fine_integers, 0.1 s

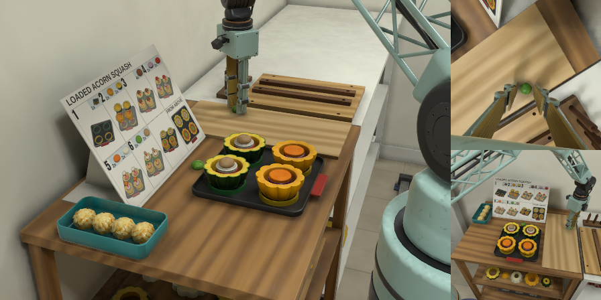R 286 -924 42, 0 0 -100, 40 -92 0, 47. Base. Camera 424 618 713, -6 -88 -48, -100 7 0
28618,-92396,4175,-30737,-6381,4,4694,0,0,0

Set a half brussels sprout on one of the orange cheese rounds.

28618,-92396,3975,-30749,-6357,14,4696,4,7,0
